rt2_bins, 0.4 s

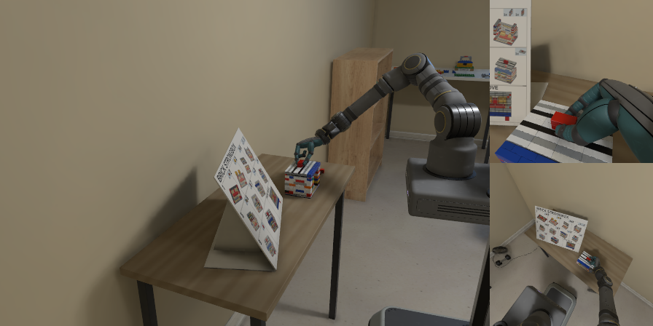R 536 -70 108, 9 70 -71, 99 -11 1, 4, tips 13 26 104, 13 50 106, 5 37 53. Base. Camera 278 1307 654, 30 -88 -37, -95 -31 -3

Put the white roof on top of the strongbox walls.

0 128 127 126 128 128 128 255 128 128 128 128 128 128 128 128 128 128 128 128
